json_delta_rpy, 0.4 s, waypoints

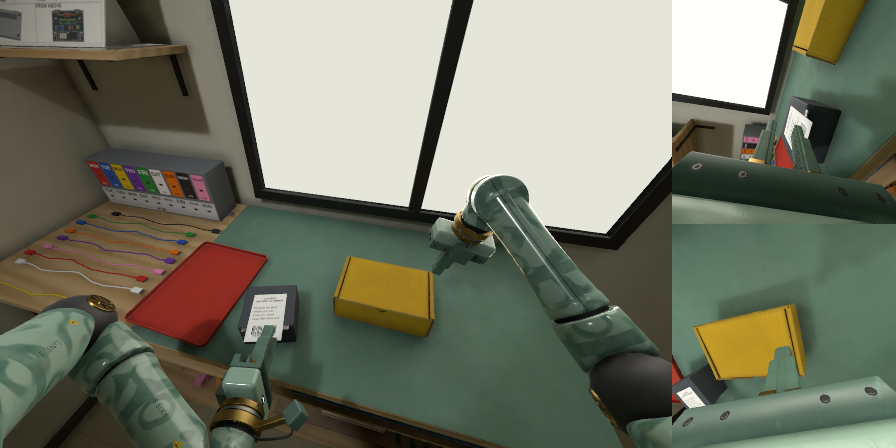R 593 -109 150, 8 21 -98, -1 -98 -21, 0. L 363 201 120, 97 17 -19, -19 -5 -98, 22. Base. Head 14 38. Camera 159 21 582, 76 19 -62, 24 -97 0

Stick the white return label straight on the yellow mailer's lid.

{"right": {"position": {"x": -5.1, "y": 1.8, "z": -2.5}, "rotation": {"roll": 0.1, "pitch": 0.1, "yaw": 0.1}}, "left": {"position": {"x": -12.2, "y": 10.8, "z": -7.4}, "rotation": {"roll": 0.8, "pitch": -3.4, "yaw": 0.5}}, "base": {"forward": 0.5, "left": 0.3, "turn_left": 0.0}}
